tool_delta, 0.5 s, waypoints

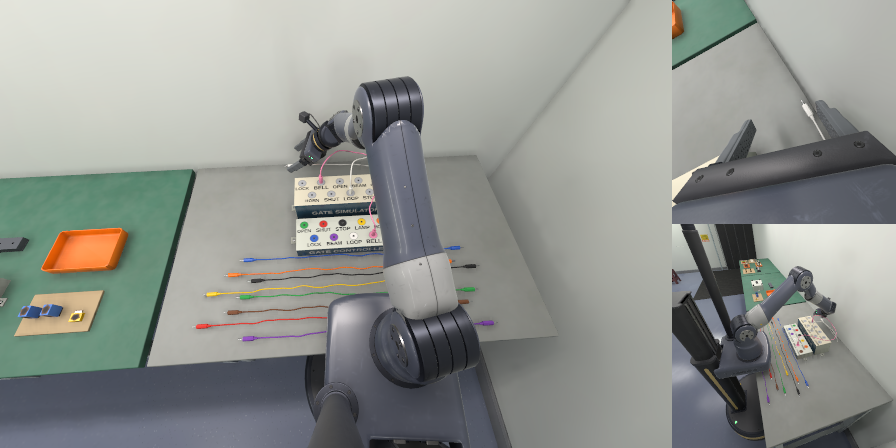R -139 646 627, -71 69 13, 17 -1 98, 89. Base. Camera 740, 0 87 50, 100 0 0

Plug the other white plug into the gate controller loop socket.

R482504533494504506500
